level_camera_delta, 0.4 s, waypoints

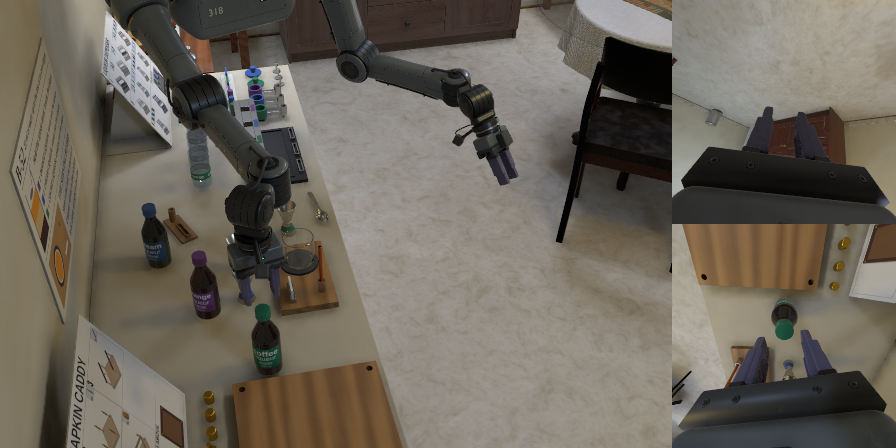R -171 1040 1092, 0 100 1, -91 1 -41, 46. L 406 1155 1620, 40 81 -43, 64 9 76, 32. Base. Camera 1251, -2 62 78, 100 3 0

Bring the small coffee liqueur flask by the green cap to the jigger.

R500547497499500500500 L500500500 B500500500
